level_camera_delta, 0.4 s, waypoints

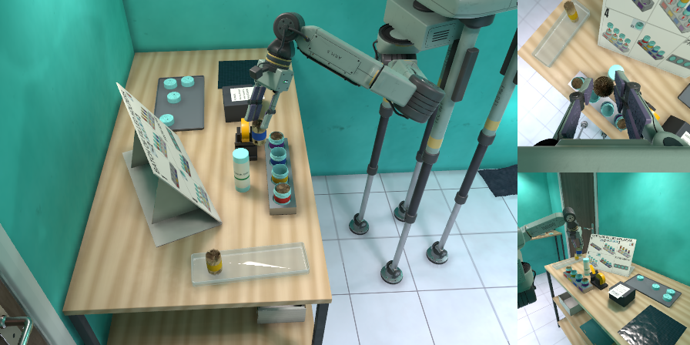R -11 769 989, -31 90 -31, -70 0 71, 35. Base. Camera 1031, -1 70 71, 100 2 0

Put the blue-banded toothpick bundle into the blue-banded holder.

R500540530501497500491 B499500500
